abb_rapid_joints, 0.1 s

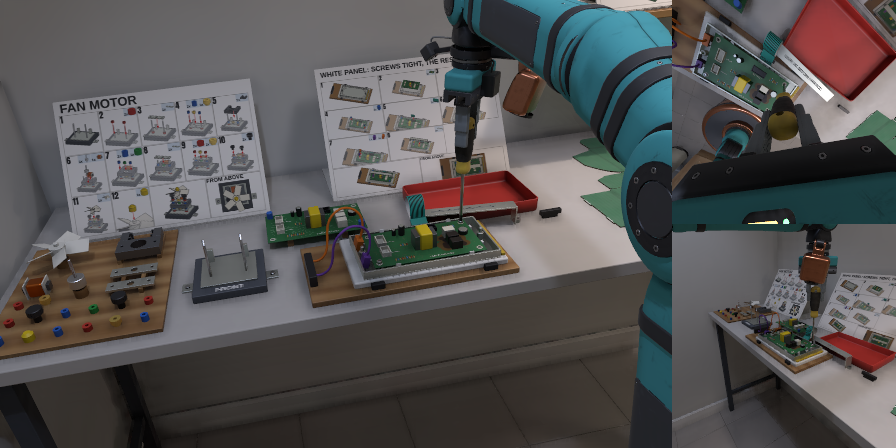R joints -10 4 83 2 92 130, 688 117 216, 1 3 -100, 87 -50 -1, 31. Camera -210 266 566, 86 9 -50, 5 -100 -8
MoveAbsJ [-10.0,3.9,83.3,1.6,91.7,130.0], vmax, fine, tool0;
g_MoveTo 30.9;

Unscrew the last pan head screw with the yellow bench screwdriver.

MoveAbsJ [-9.9,4.5,82.8,1.9,92.8,97.0], vmax, fine, tool0;
g_MoveTo 0.3;
